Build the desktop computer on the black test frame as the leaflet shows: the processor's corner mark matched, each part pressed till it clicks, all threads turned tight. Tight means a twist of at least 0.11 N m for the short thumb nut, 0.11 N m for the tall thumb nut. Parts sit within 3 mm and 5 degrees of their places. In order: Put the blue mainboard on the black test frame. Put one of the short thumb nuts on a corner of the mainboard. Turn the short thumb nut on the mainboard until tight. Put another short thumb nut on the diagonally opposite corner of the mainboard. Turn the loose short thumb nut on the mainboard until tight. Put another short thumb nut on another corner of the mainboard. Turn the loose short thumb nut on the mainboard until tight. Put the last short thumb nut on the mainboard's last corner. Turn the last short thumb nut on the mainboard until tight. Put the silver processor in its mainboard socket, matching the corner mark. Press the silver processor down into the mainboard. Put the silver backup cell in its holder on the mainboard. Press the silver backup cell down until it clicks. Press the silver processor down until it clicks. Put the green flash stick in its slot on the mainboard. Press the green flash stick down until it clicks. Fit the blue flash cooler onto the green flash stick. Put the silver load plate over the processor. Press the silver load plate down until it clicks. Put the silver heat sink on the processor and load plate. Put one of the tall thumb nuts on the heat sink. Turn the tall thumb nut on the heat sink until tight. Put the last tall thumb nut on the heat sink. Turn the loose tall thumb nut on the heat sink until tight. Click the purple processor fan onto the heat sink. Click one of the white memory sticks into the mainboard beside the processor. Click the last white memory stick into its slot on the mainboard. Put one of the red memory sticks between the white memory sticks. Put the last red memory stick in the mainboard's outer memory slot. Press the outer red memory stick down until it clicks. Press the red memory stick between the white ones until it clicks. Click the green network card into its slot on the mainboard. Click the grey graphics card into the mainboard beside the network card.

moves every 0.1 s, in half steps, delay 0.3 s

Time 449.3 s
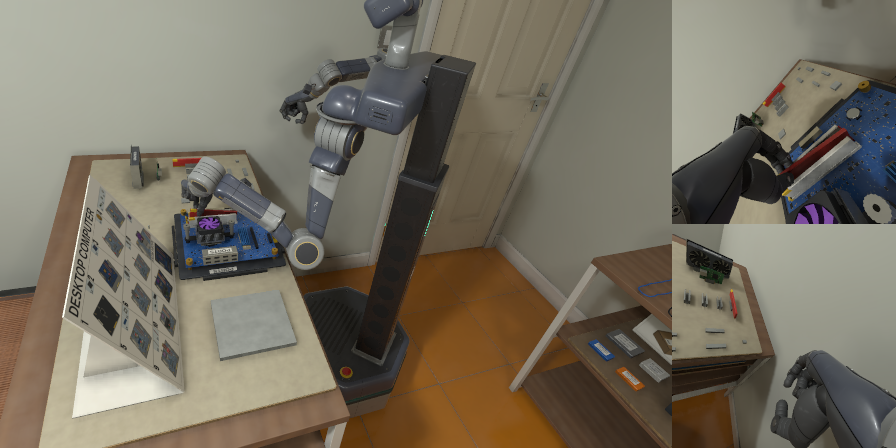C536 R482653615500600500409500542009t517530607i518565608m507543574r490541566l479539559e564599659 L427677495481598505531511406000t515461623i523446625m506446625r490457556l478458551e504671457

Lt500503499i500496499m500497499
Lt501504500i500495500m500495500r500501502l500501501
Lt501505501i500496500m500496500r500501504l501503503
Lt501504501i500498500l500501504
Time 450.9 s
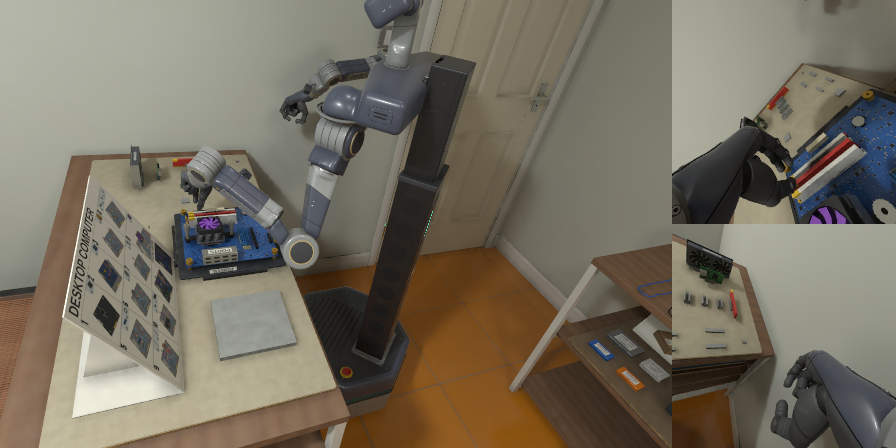C536 R482653615500600500409500542009t517530607i518565608m507543574r490541566l479539559e564599659 L427670495481598505531511405013t515467625i524439625m506439625r490459566l479461560e501668454

hold
L494500513t500502500i500498500m500498500
L486500532502500499500
L472500559501500497500
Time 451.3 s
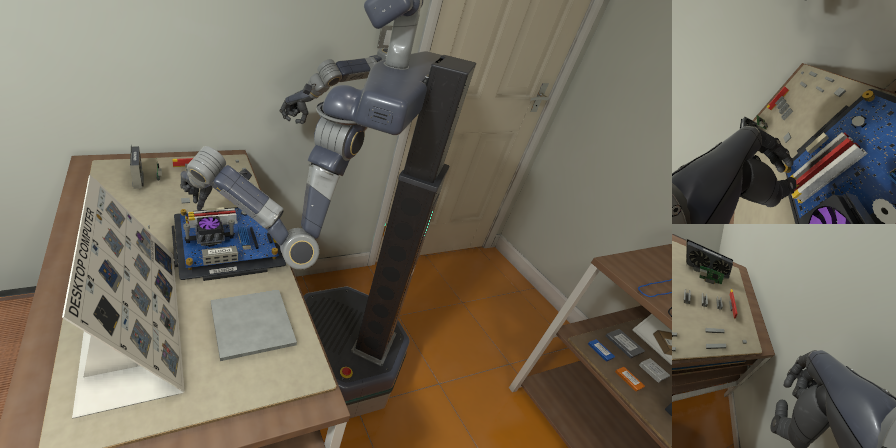C536 R482653615500600500409500542009t517530607i518565608m507543574r490541566l479539559e564599659 L427670495481598505531511405013t515467625i523439625m506439625r490459566l479461560e501668454

L461498582500500496500e441478498
L454500598501500495500e426472505
L448500604502498496500
L447498606502498496500
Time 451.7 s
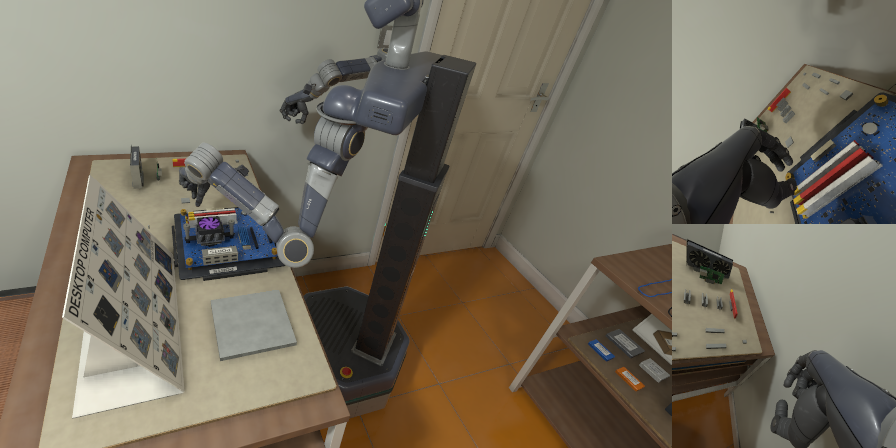C536 R482653615500600500409500542009t517530607i518565608m507543574r490541566l479539559e564599659 L422671505483598506531511406017t515469625i524437625m506437625r490459566l479461560e492665454

L448498608502498496500
L448498608502498496500
L449498605502498496500
L449500605502500496500
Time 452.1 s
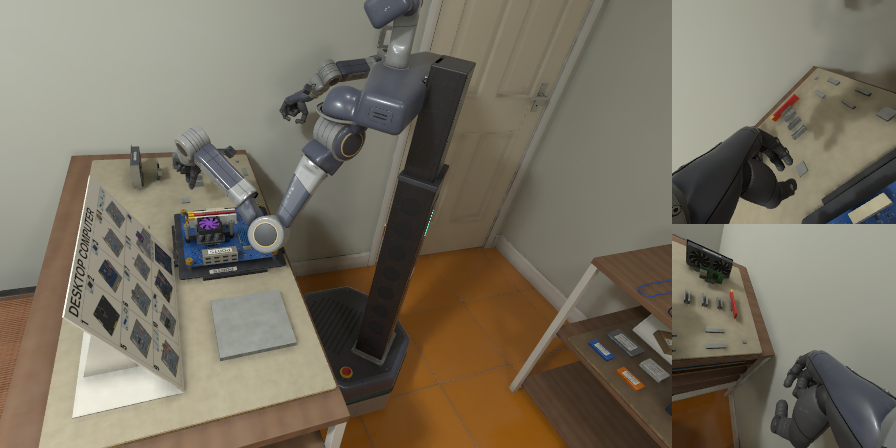C536 R482653615500600500409500542009t517530607i518565608m507543574r490541566l479539559e564599659 L411671528488599506532510406017t515469625i524437625m506437625r490459566l479461560e475659461

L447500606502500496500e435450570
L447498606502498496500
L447498606502498496500
L449502605502498496500
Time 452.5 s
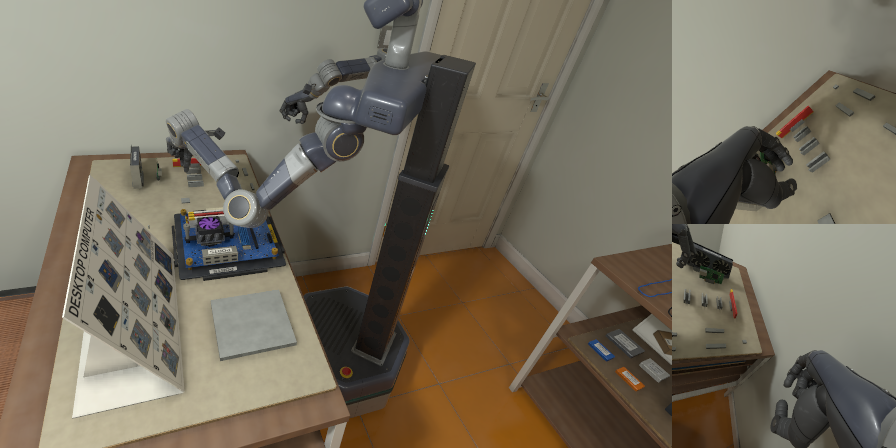C536 R482653615500600500409500542009t517530607i518565608m507543574r490541566l479539559e564599659 L400671552492599507533509406017t515469625i524437625m506437625r490459566l479461560e460649475

L452508599502498496500
L466528572
L481546542500500500500
L489542516
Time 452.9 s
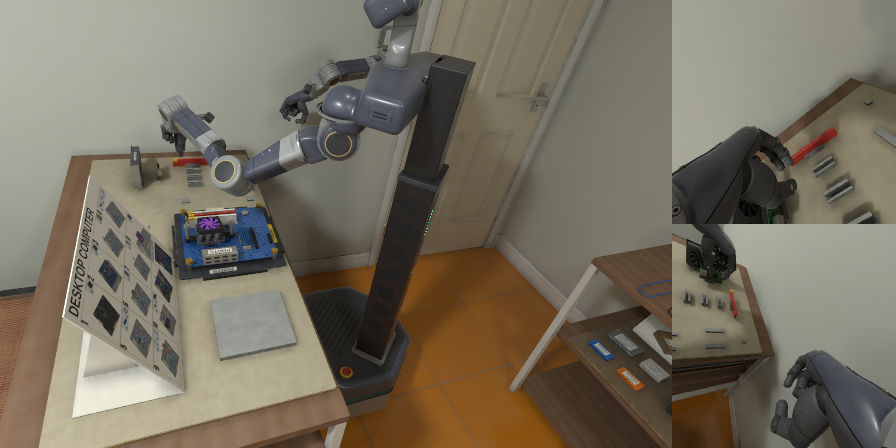C536 R482653616500600500409500542009t517530607i518565608m507543574r490541566l479539559e564599659 L389672576496600508534509406017t515469625i524437625m506437625r490459566l479461560e451637496

L497526502
hold
L503502498
hold
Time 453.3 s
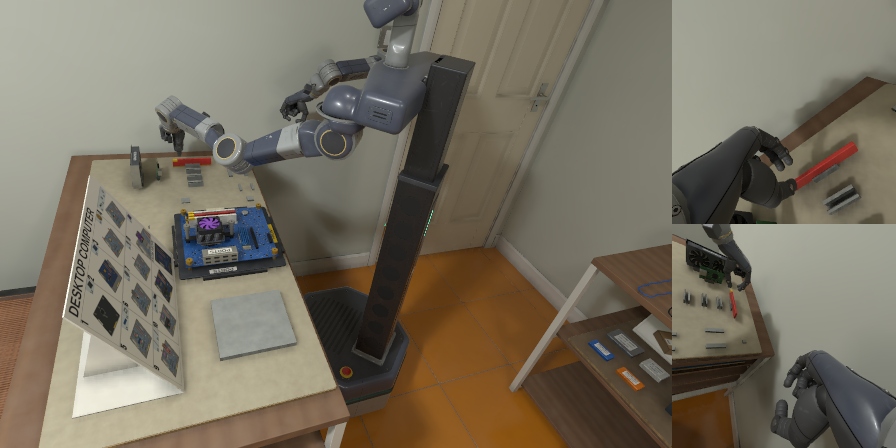C536 R482653616500600500409500542009t517530607i518565608m507543574r490541566l479539559e564599659 L385680584497600508534508406017t515469625i524437625m506437625r490459566l479461560e451634505

hold
hold
hold
hold
hold
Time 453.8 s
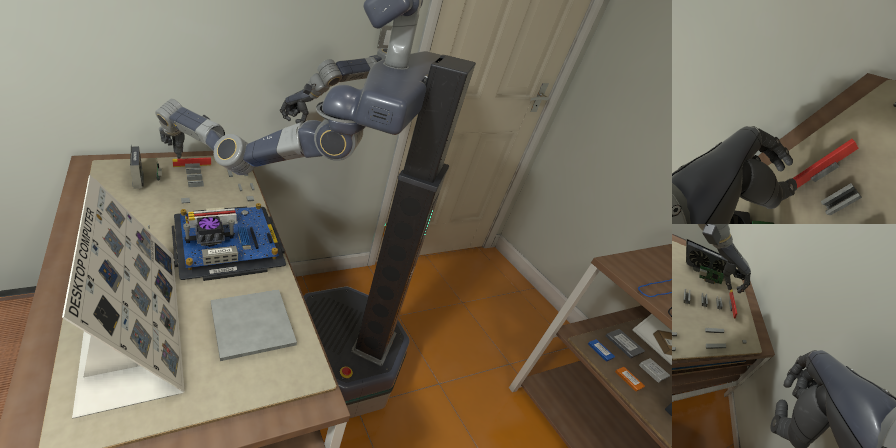C536 R482653616500600500409500542009t517530607i518565608m507543574r490541566l479539559e564599659 L385681585497600508534508406017t515469625i524437625m506437625r490459566l479461560e452635505

hold
L502498496
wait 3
L503500498
L502504496
L502512496
L502520496
L503524498
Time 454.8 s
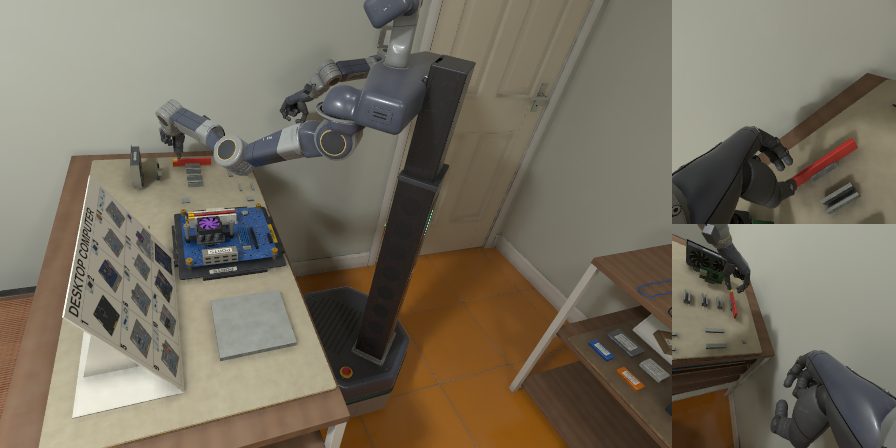C536 R482653616500600500409500542009t517530607i518565608m507543574r490541566l479539559e564599659 L385681584497600508534508406017t515469625i524437625m506437625r490459566l479461560e452635505

L503522498
L503516498
L502508496
L501502497
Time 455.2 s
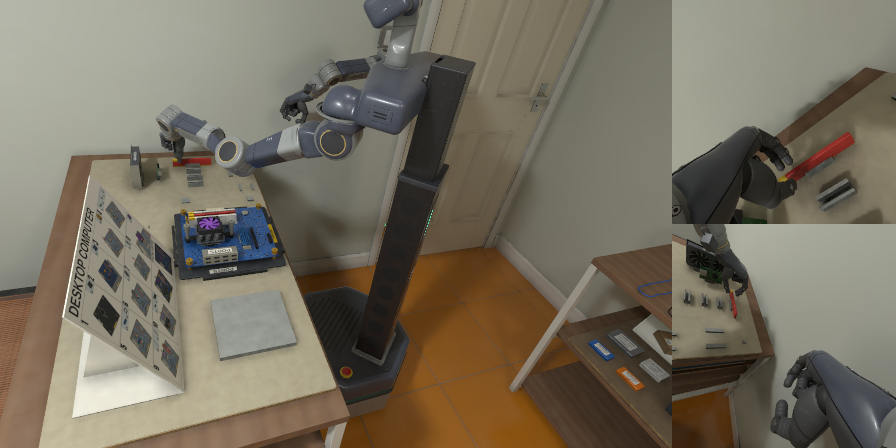C536 R482653616500600500409500542009t517530607i518565608m507543574r490541566l479539559e564599659 L385686584497600508534508406017t515469625i524437625m506437625r490459566l479461560e453637505

L502500499
hold
hold
hold
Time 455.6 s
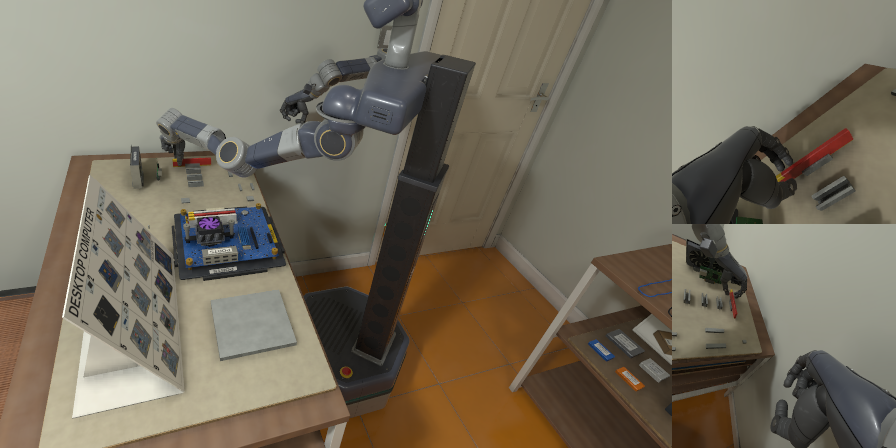C536 R482653616500600500409500542009t517530607i518565608m507543574r490541566l479539559e564599659 L385688584497600508534508406017t515469625i524437625m506437625r490459566l479461560e453637506

Lt500494500i500505500m500505500
hold
Lt500494500i500505500m500505500
Lt500494500i500505500m500505500
Lt500495500i500505500m500505500
Lt500499500i500506500m500503500
